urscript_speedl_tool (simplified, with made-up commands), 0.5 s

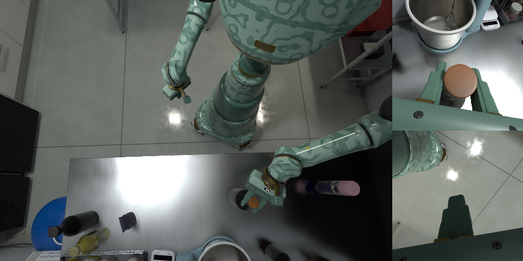R -76 911 377, -1 100 1, -72 0 -69, 0. L 178 768 -71, -39 68 -63, -86 -1 52, 32. Base. Camera 1849, 0 97 23, 100 0 0

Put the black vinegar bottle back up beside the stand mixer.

right: speedl(in_tool([0.000, 0.000, 0.000, 0.00, 0.00, 0.00]), a=5)
right: rq_move(251)
left: speedl(in_tool([0.002, 0.010, 0.002, -0.45, 0.00, 0.43]), a=5)
left: rq_move(255)
set_base([0.000, 0.000, 0.000])
